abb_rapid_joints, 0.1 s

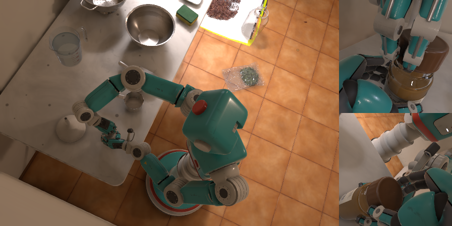R joints 101 49 -111 69 128 -96 -127, 337 -225 98, 0 0 -100, -80 60 0, 27, tips 18 12 82, 12 53 83, -1 46 82, -6 28 37, -14 28 34. L joints 42 -10 -75 72 -16 -34 124, 336 -226 45, 5 -88 -47, -100 -5 -1, 35, tips 11 -6 82, 21 -50 83, 4 -52 81, -7 -52 79, -18 -50 72. Torso joints 279. Camera 392 133 1235, -25 -28 -93, -92 36 14
T_ROB_R: MoveAbsJ [100.6,48.8,-110.8,68.9,128.4,-96.1,-127.3], vmax, fine, tool0;
T_ROB_R: g_MoveTo 27.4;
T_ROB_R: Set_thumb [18.3,12.0,81.6];
T_ROB_R: Set_index [12.4,53.2,82.7];
T_ROB_R: Set_middle [-0.6,45.5,82.4];
T_ROB_R: Set_ring [-6.4,28.0,37.0];
T_ROB_R: Set_little [-14.4,27.9,33.7];
T_ROB_L: MoveAbsJ [41.9,-9.5,-74.7,71.5,-16.3,-34.2,124.0], vmax, fine, tool0;
T_ROB_L: g_MoveTo 34.8;
T_ROB_L: Set_thumb [11.4,-6.4,82.2];
T_ROB_L: Set_index [20.8,-50.1,82.7];
T_ROB_L: Set_middle [4.4,-52.2,81.1];
T_ROB_L: Set_ring [-6.6,-51.5,79.2];
T_ROB_L: Set_little [-18.1,-49.8,72.4];
Set_torso [279.3];

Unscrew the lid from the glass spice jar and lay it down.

T_ROB_R: MoveAbsJ [101.9,42.3,-114.1,67.7,121.9,-103.6,-147.1], vmax, fine, tool0;
T_ROB_R: g_MoveTo 12.4;
T_ROB_R: Set_thumb [16.0,52.7,56.7];
T_ROB_R: Set_index [12.6,23.1,70.8];
T_ROB_R: Set_middle [3.6,26.7,71.7];
T_ROB_R: Set_ring [-6.4,28.1,36.8];
T_ROB_R: Set_little [-14.3,28.0,33.8];
T_ROB_L: MoveAbsJ [41.7,-9.0,-74.5,71.3,-16.3,-33.5,124.2], vmax, fine, tool0;
T_ROB_L: g_MoveTo 19.5;
T_ROB_L: Set_thumb [16.8,-54.3,54.1];
T_ROB_L: Set_index [13.3,-26.1,73.6];
T_ROB_L: Set_middle [3.9,-40.8,78.6];
T_ROB_L: Set_ring [-6.7,-46.4,79.2];
T_ROB_L: Set_little [-18.0,-49.7,72.4];
